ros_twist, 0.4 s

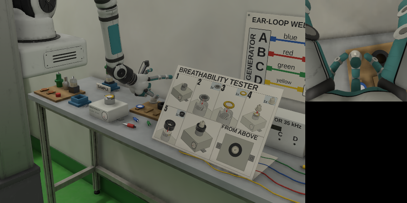R 707 156 65, 80 -8 -59, -53 -54 -65, 98, tips 0 -119 127, 110 -36 130, 18 25 146, 12 -18 94, -29 -10 146. Camera -411 -922 624, 67 65 -36, 70 -72 0

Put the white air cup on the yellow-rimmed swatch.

twist: {linear: {x: 0.009, y: 0.001, z: -0.051}, angular: {x: 0.00, y: 0.00, z: 0.00}}
gripper: {position: 0.098}
thumb: {thumb_x: 0.000, thumb_y: 0.000, thumb_z: 0.000}
index: {index_x: 0.000, index_y: 0.000, index_z: 0.000}
middle: {middle_x: 0.000, middle_y: 0.000, middle_z: 0.000}
ring: {ring_x: 0.000, ring_y: 0.000, ring_z: 0.000}
little: {little_x: 0.000, little_y: 0.000, little_z: 0.000}
